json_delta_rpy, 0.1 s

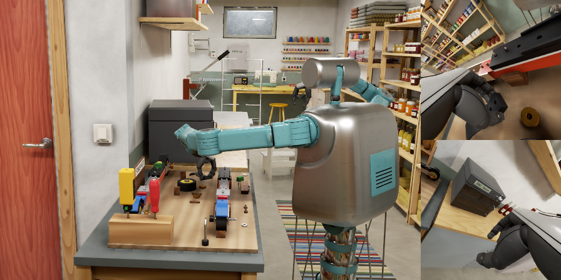R 459 -308 1217, 17 5 -98, 95 26 18, 21, tips 15 22 125, 15 72 126, 6 44 74. L 533 238 934, 3 0 -100, 11 99 0, 29, tips 15 -24 124, 23 -69 125, 6 -69 125. Base. Camera -854 1476 1495, 72 -66 -21, -67 -74 1

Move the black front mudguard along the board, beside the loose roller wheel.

{"left": {"position": {"x": 0.4, "y": -0.2, "z": -1.6}, "rotation": {"roll": -0.2, "pitch": 0.1, "yaw": 0.0}, "grip": 0.15}}
